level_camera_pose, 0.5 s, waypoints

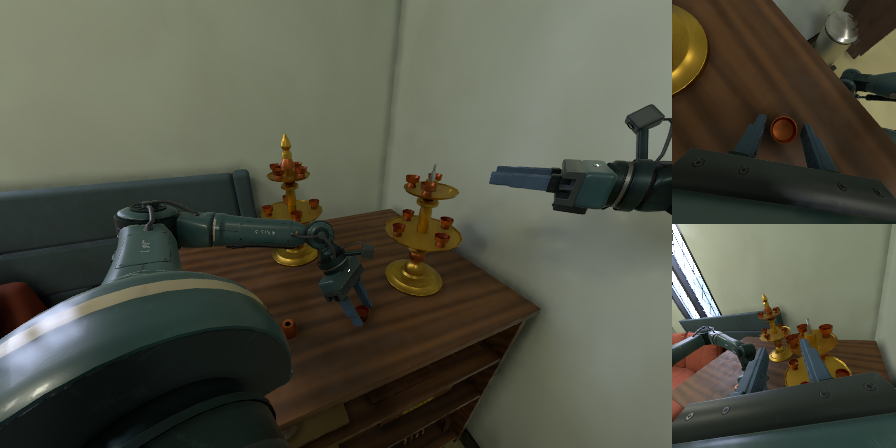R 289 104 386, -75 8 66, 66 0 75, 44. L 60 420 369, 48 84 -27, -48 0 -87, 49. Base. Head 49 27. Camera 445, 0 46 89, 100 0 0
R572526347425508566566500575044 L515605342548584473452500413049 B500500500 E500500

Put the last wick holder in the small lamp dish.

L515605342548584473452500413006
